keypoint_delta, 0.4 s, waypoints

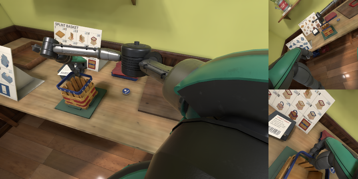R -292 412 498, -1 100 -2, 29 2 96, 0, tips 16 39 124, 24 54 125, 7 54 125, -10 43 56, -22 42 51. L -562 80 -156, -1 100 -1, -9 -1 -100, 96, tips 15 12 123, 21 -106 124, 4 -106 125, -13 -107 122, -28 -104 102. Base. Head -44 45. Camera 568, 3 73 68, 100 -4 0

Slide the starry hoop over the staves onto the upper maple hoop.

R500511500502500502500500493t502514495i498494498m499494497r500500500l500500500 L500500500 B500500500
